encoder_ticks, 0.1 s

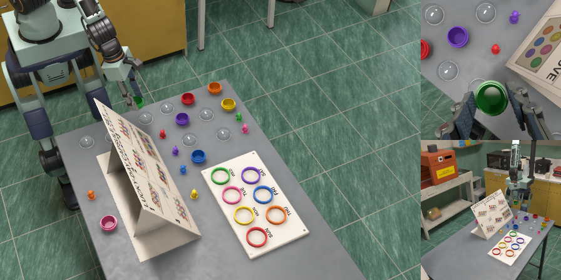R joints -24 20 -1 130 23 19 -50, 402 194 944, 15 19 -97, 79 -62 0, 46. Torso joints 399. Base. Camera 1539 -91 2160, -56 27 -78, 44 90 0
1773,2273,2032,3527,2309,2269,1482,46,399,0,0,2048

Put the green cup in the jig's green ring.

1693,2350,1987,3410,2291,2293,1604,37,399,0,0,2048
